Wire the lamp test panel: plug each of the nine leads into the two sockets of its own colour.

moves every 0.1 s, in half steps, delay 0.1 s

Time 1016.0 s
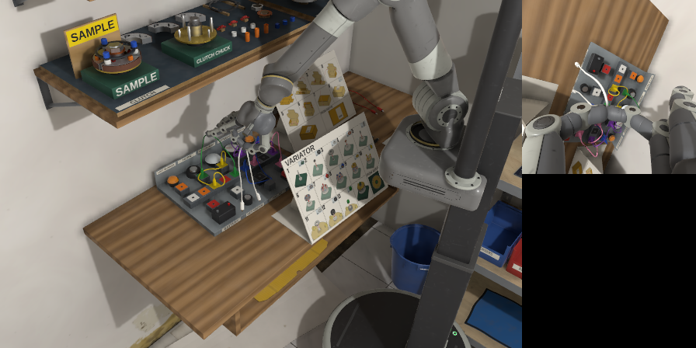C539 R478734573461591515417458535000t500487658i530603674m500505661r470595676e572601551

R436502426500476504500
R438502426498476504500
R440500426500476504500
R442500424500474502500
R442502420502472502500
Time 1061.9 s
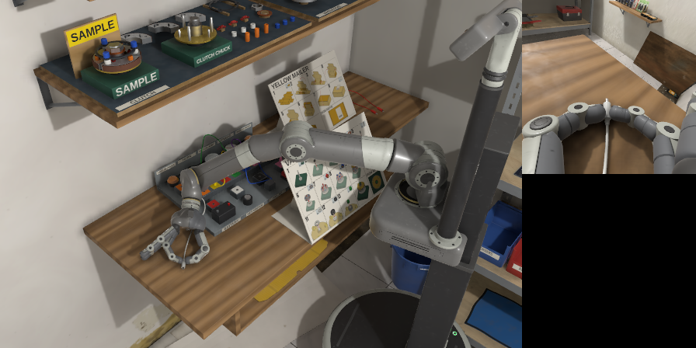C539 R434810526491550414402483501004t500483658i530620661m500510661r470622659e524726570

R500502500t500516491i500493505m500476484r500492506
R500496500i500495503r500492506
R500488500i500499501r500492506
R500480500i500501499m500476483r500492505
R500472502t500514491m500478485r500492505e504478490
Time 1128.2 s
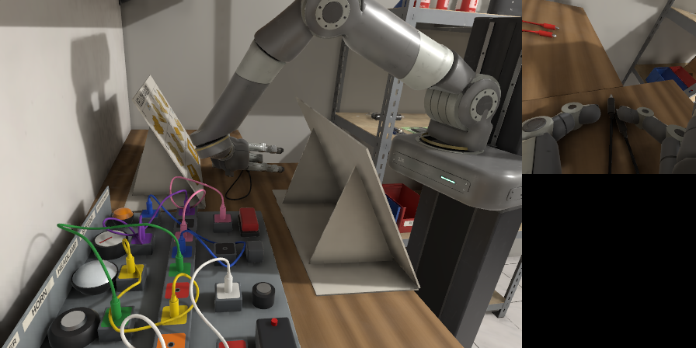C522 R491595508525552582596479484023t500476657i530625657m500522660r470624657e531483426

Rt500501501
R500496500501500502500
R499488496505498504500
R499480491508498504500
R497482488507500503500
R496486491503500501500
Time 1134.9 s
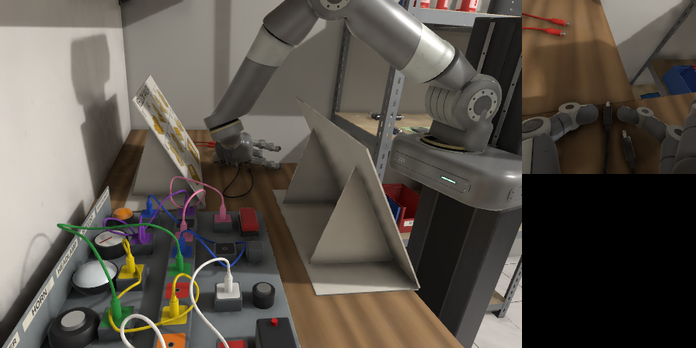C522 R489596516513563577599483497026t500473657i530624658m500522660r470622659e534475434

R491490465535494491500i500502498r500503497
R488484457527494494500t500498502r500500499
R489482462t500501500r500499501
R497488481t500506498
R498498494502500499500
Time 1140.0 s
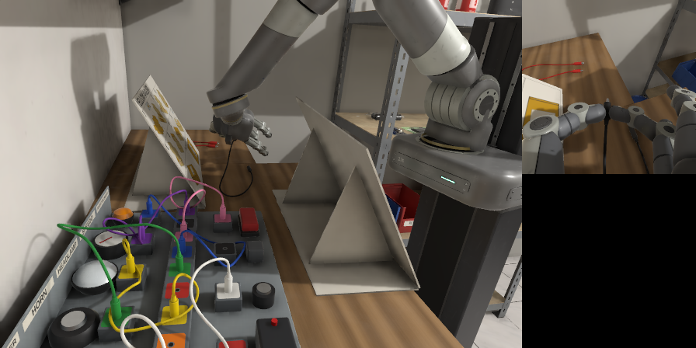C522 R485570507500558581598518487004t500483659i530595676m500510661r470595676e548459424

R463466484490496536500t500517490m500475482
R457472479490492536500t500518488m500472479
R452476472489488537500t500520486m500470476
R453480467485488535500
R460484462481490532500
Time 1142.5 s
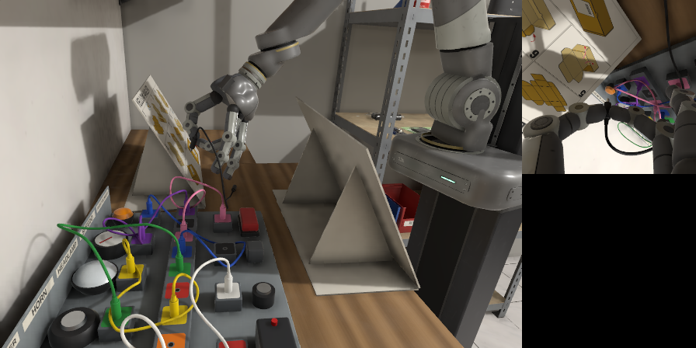C522 R469555429441576472574536444003t500484659i530594677m500510661r470593676e582434444

R498510419478486479500
R499518421484486472500
R500526425489488469500
R500530440493492468500
R498528455497494471500
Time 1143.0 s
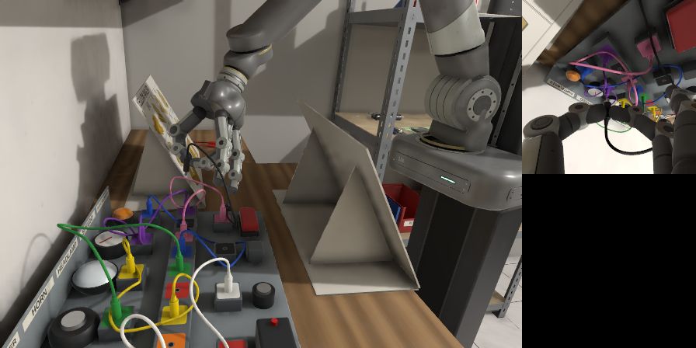C522 R470561406468583453586504449003t500484659i530594677m500510661r470595676e568441438

R499520474498498479500m500470478r500499500
R500510490499500491500t500517489i500497501m500474482r500496501
Rt500514492i500496502m500479487r500494502
R500498500t500511493i500497501m500482489r500497501
Ri500500499r500501500
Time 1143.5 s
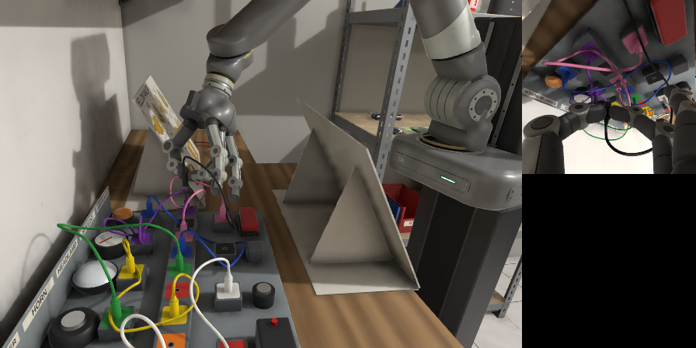C522 R470564402477585453587496450003t500484660i530591678m500510662r470590678e564444436

Rt500512493i500502499r500503499
R500502500
R500518500
R500536500498498501500i500501499r500502499
R500544500
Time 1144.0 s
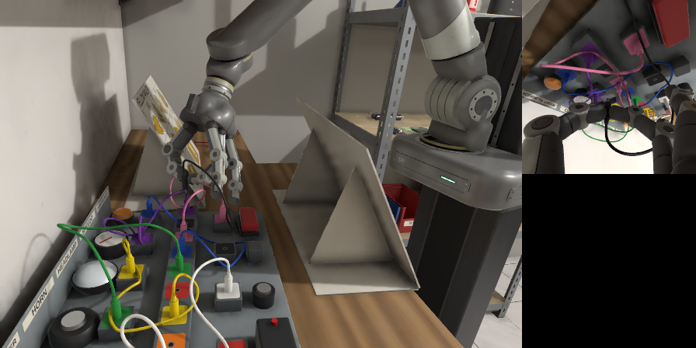C522 R470566402477585452587496451003t500484660i530593677m500510662r470592677e563445436

R500544500
R501544502499500503500
R500540500
R500530500t500513492i500501500m500481488
R500518500t500514491m500478486r500501500
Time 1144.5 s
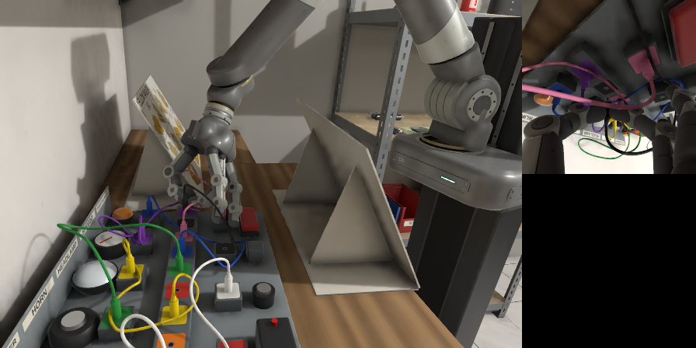C522 R470578402476584452587497452003t500484660i530594676m500510662r470594676e556449436

Rm500479486r500500501
R501502502t500512493i500499501m500482489
Rr500499500
hold
hold
R498502501503504501500
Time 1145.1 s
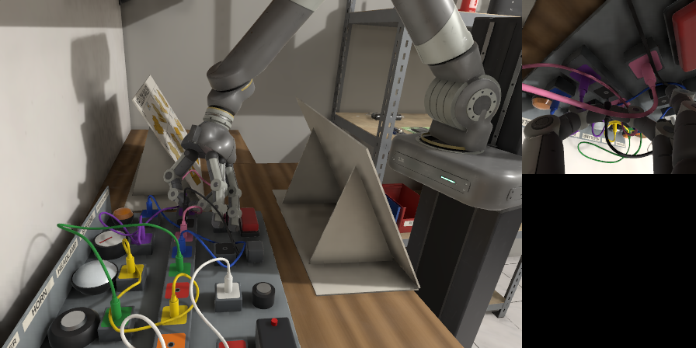C522 R470580402476584452587497451003t500484660i530594677m500510662r470593677e555450436

R498506504504508502500
R499510503501506502500
R498512501
Rt500512492i500501499m500481488r500501500
Rt500514490m500478485
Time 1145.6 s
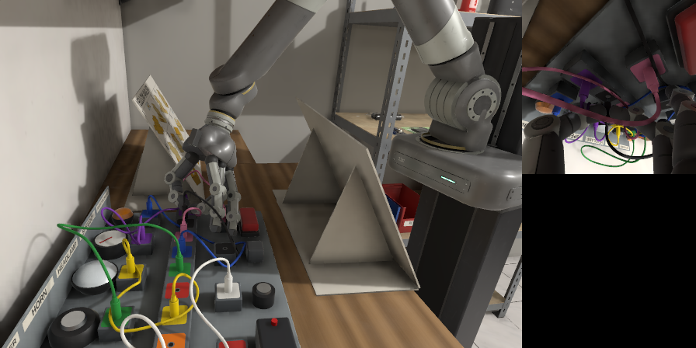C522 R470582403473585454585499448003t500484660i530594677m500510662r470594676e555450436

Rt500516489m500475483
Rt500518488m500472480
R500502500t500517488m500474481r500499500
Rt500514491i500496502m500478486r500496502
Rt500511493i500497501m500482489r500497501
R500504500i500499501r500499500
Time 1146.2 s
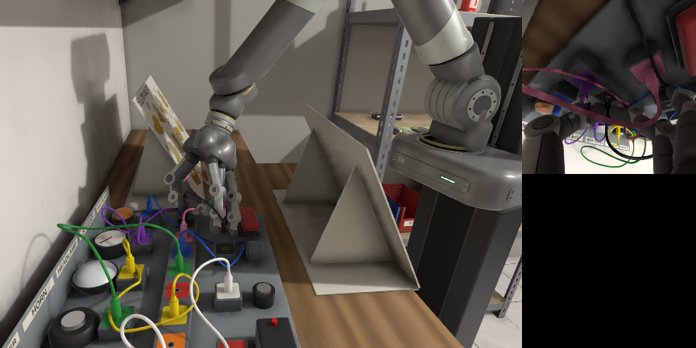C522 R470582403473585454585499448003t500484660i530594676m500510662r470594677e555450436

R500508500i500501500r500501499
R500508500t500513491i500502499m500479486r500502499
R500506500t500515490m500476484r500502499
Rt500517489m500474482
Rt500519487m500471479
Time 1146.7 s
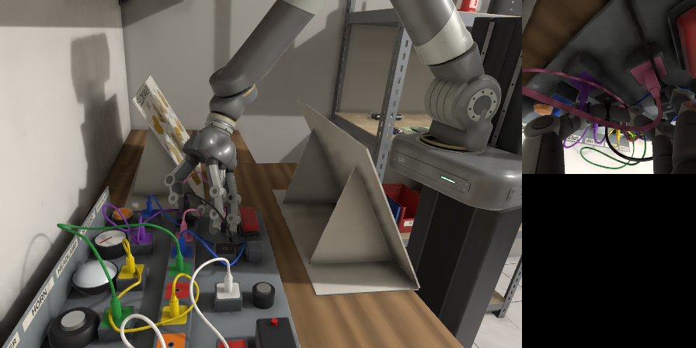C522 R470583403473585454585499448003t500484660i530593677m500510662r470593677e554451436

Rt500521485i500501500m500469476
Rt500524482m500464470r500501500
R500506500t500526480m500462466
R500510500m500461466
R502512499
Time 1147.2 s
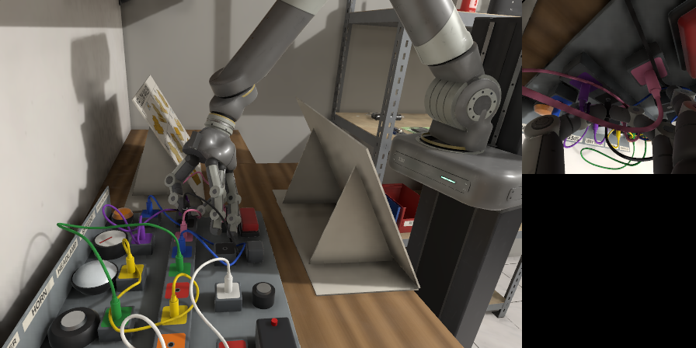C522 R470583403473585454585499448003t500484660i530595676m500511662r470595676e554451436

R502514499
R502516499
R502516499
R502518499
R502522499
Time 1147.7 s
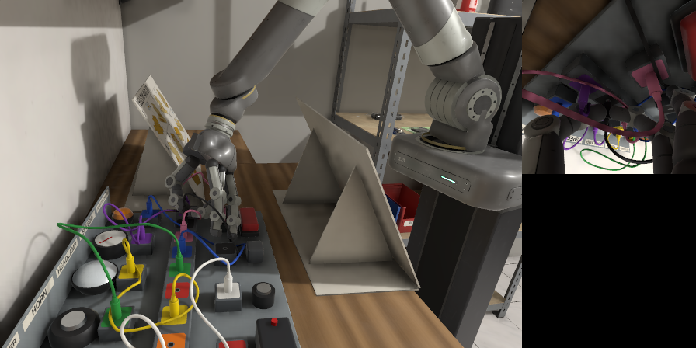C522 R470584403473584454586499448003t500484660i530595676m500511662r470595676e554451436

R502524499
R502524499
R501520497
hold
hold
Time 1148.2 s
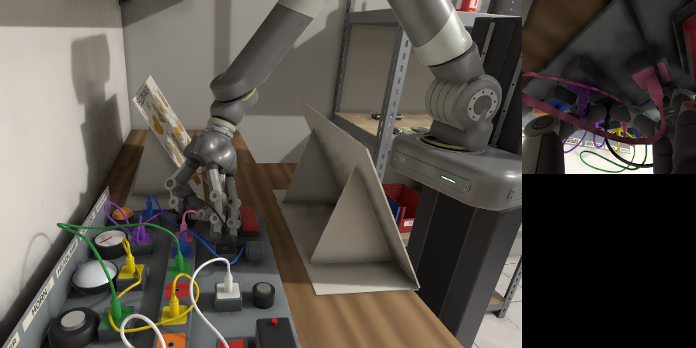C522 R470585403473584454585499448003t500484660i530595676m500511662r470595676e553452436

R502510499t500524482i500503499m500464470r500502499
R502502499t500513490i500514492m500479484r500514493
R502500499t500500497i500517491m500500495r500523486
R500498500t500495498i500526482m500509498r500522486
R502494503t500494498i500518487m500510498r500516489
R507488510t500494500i500513490m500510501r500511491
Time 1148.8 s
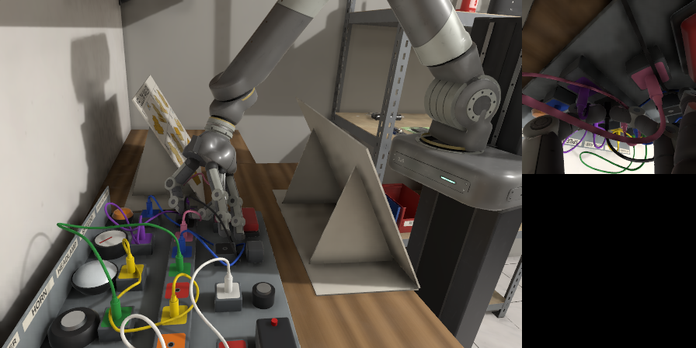C522 R470584403473585454585499448008t500483658i530616664m500514659r470616664e554451436

R510482518503500501500t500495500m500504501r500506495
R510472522506500501500t500496500m500500501
R507466524508502502500
R504466524513502501500m500499500
R501466523516500502500
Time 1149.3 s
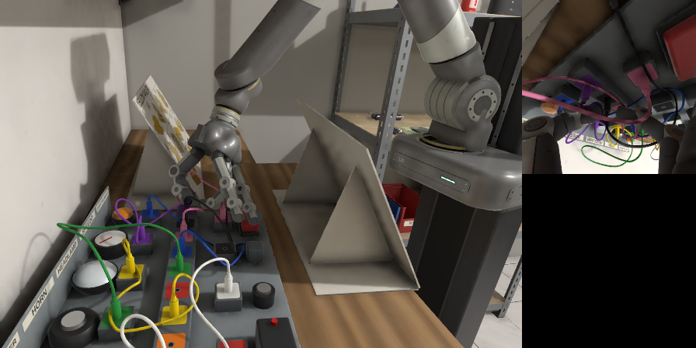C522 R472578407473587458585502448019t500476658i530625657m500519660r470625657e560446435

R501464519517500503500t500501500
R500464514517500503500t500502500
R501464512514500503500
R501476504508500502500t500502500
R501492502
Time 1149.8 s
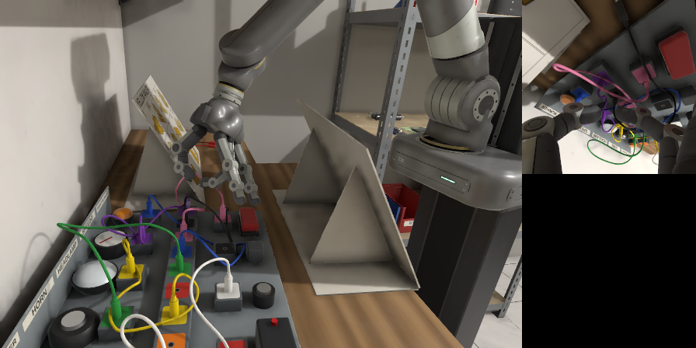C522 R472569412470590469585511449018t500477657i530625657m500519660r470625657e568442431

R498500501502500499500
hold
hold
hold
hold
R501500497
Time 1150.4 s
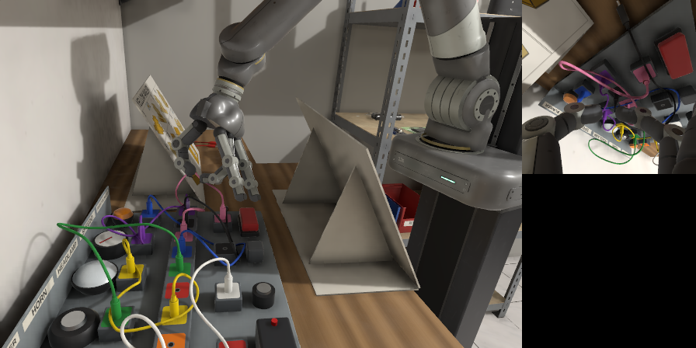C522 R472568412470591471585512449017t500479657i530625657m500519660r470625657e569442430

hold
R502502499
hold
R500500500
hold
R503496508507496500500t500498500m500502500
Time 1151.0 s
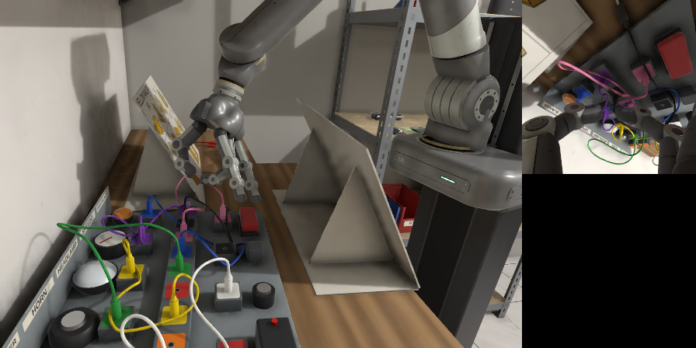C522 R472568412470591471585512449017t500479657i530625657m500519660r470625657e569442430

R508492519522490500500
R512488525530484499500m500502500
R515490529533482499500
R518494536535482498500
R521500546533482492500
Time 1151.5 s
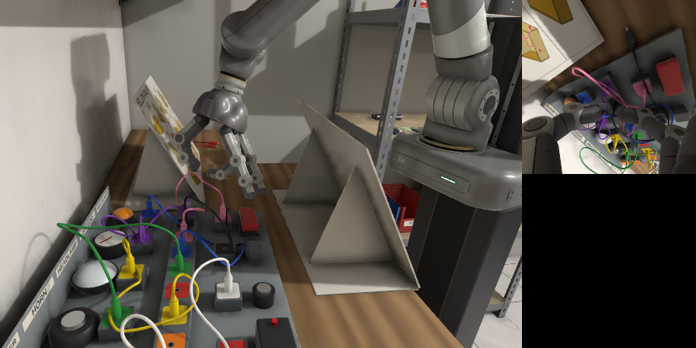C522 R475566419473596489591521464021t500477657i530625657m500521660r470625657e574441424

R523504545530484487500e502512457
R521508541524486486500e499516452
R515506526516490492500e498514465
R506502513
R502502506503500498500
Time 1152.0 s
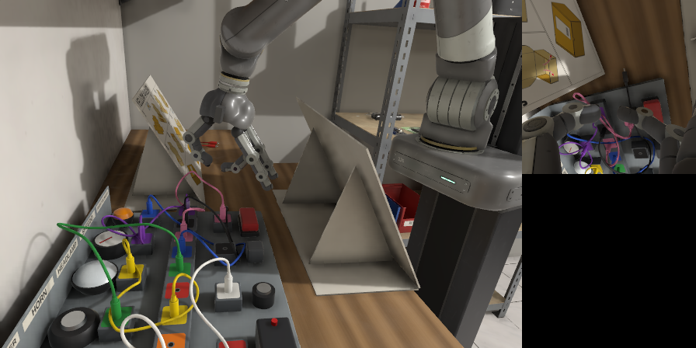C522 R480567429481598506596519481021t500477657i530625657m500521660r470625657e574443416

hold
R501500497
hold
R503508498507496496500
R505526494520488487500e484536438
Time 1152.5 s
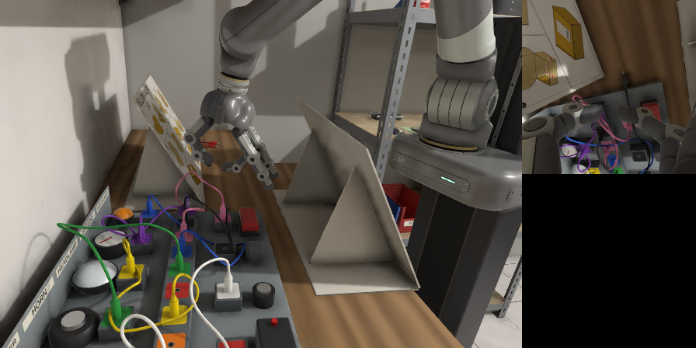C522 R481567429482598507596519481021t500477657i530625657m500521660r470625657e574444415

R506534491531480479500e478562404
R508534490535476474500e477576395
R508530494536478471500e474586401
R507526496534482468500e470592417
R505530497529486468500
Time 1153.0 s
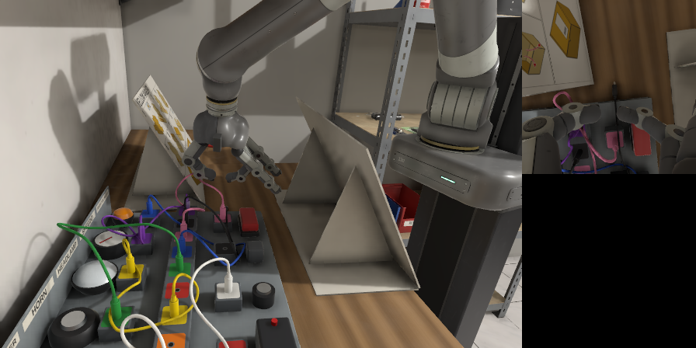C522 R483576428501594535600498503021t500477657i530625657m500521660r470625657e567465388

R505540497522490475500
R506536501514494485500
R504518499505496494500
hold
R500498500
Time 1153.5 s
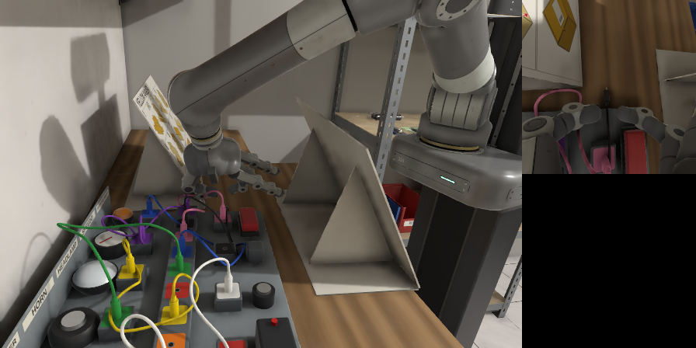C522 R485583428513586549598480508021t500477657i530625657m500521660r470625657e562476383

hold
hold
R502520511503500501500
R506540520e493530483
R507548524503500501500e496540476
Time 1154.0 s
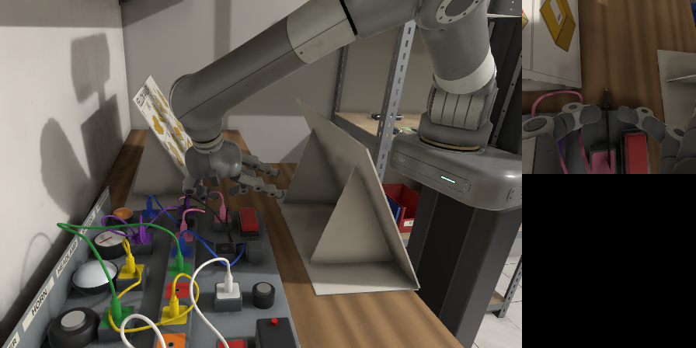C522 R485586429513586550598481508021t500477657i530625657m500521660r470625657e562477383

R506544523503498501500e495536482
R504532517
R502518511
hold
hold
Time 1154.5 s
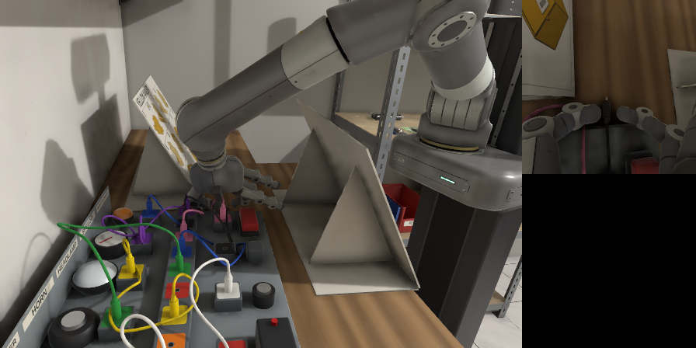C522 R486595434512585551598481509021t500477657i530625657m500521660r470625657e560484379

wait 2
Rt500506500m500495500
hold
Rm500495500
Rm500495500
Rt500503500m500495500
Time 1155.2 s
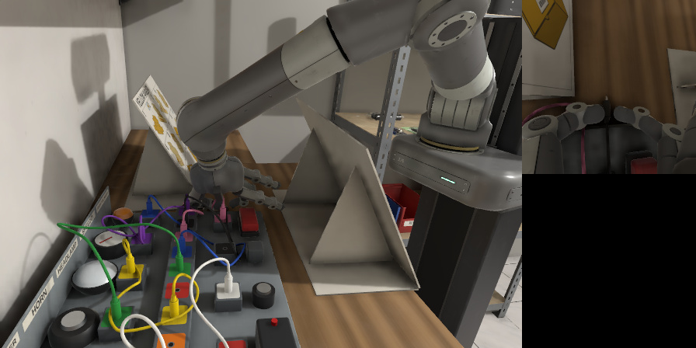C522 R486595433512585551598481509010t500482658i530625657m500516660r470625657e560484379

Rm500495500
Rt500503500m500495500
Rt500504500m500495500
Rt500499500m500499500
Rt500506497i500498502m500490494r500497503
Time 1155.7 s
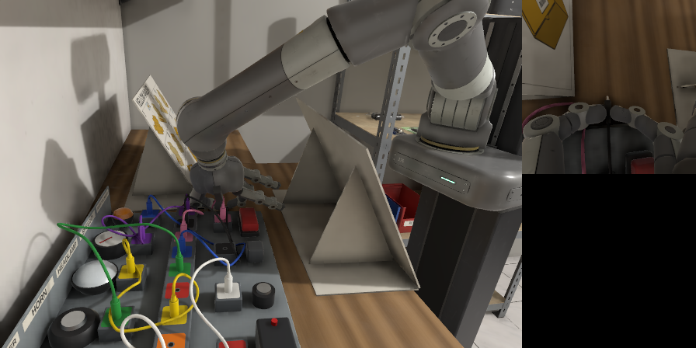C522 R486595433512585551598481509004t500484658i530625657m500512661r470625657e560484379

Rt500511493i500494505m500481488r500493506
Rt500516490i500493506m500476483r500493506
R500498500i500492506r500492506
R500492500i500492506r500492506
R500486500i500492506m500476484r500492506
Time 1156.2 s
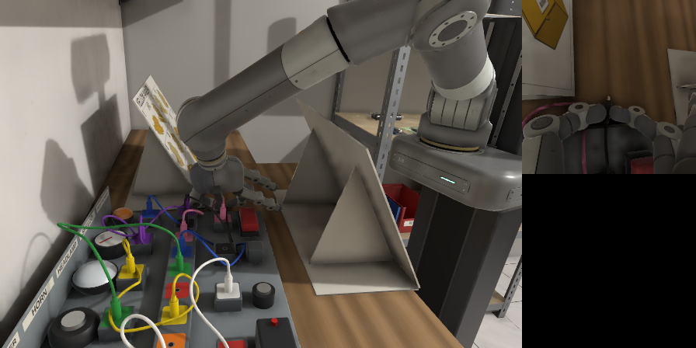C522 R486594433512585551598481509003t500484659i530616664m500511661r470615665e560484379

R501482502i500492505r500492505
R500478500i500492505r500492505
R500472500i500492505r500492505
R500476500i500492505r500492505
Rt500517489i500492505
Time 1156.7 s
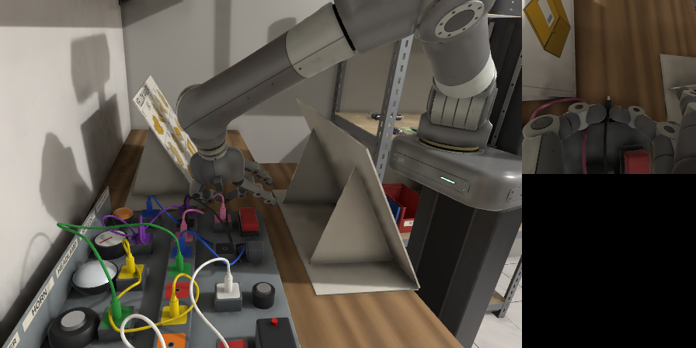C522 R486588433512585551598481509003t500484659i530604672m500511661r470603673e562480380

R500498500
hold
hold
R498482501492498506500t500520486m500471478
R498462501481494511500m500470477
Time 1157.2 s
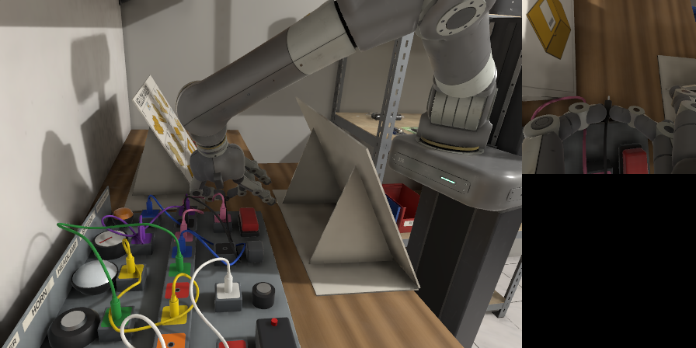C522 R486587433512585551598481509003t500484659i530599675m500511661r470600675e562480380

R501446502472492516500t500521486m500469477
R501440497467492520500
R498442489465496519500t500521485
R500448486466502518500
R501454480468510517500
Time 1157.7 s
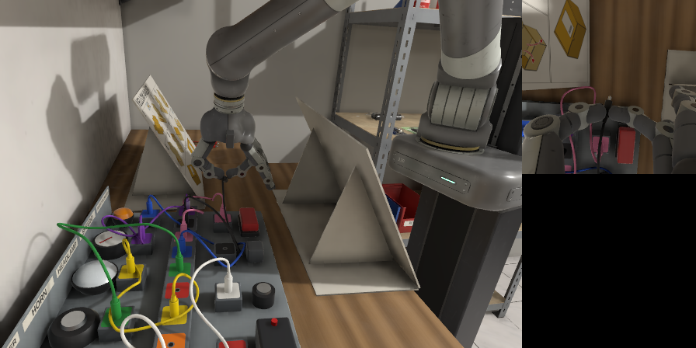C522 R485573431494597524599502517003t500483660i530599675m500510661r470600675e571458392

R503460476467514515500
R504464473467516515500
R504466473467516515500
R503470469467514515500
R505474465467514515500
